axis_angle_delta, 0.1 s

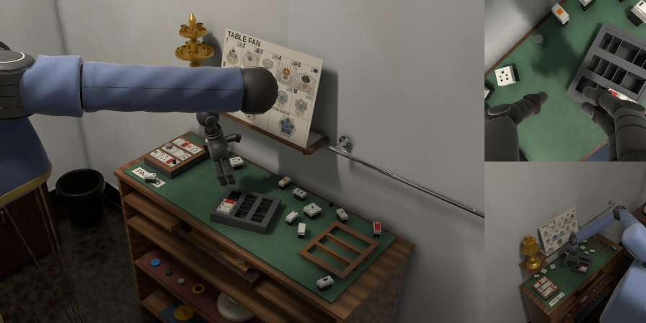R 765 -244 110, 23 -9 -97, -71 -69 -11, 62, tips 0 -43 177, 15 41 178, -15 41 178. Base. Camera -387 -1336 1238, 62 55 -56, 66 -75 -1

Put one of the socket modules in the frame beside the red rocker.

position: 2.0 2.7 -0.1; rotation: 0.33 -0.25 -0.91 23.6; gripper: 6.2; thumb: 0.0 0.0 0.0; index: 0.0 0.0 0.0; middle: 0.0 0.0 0.0
base: 0.0 0.0 0.0
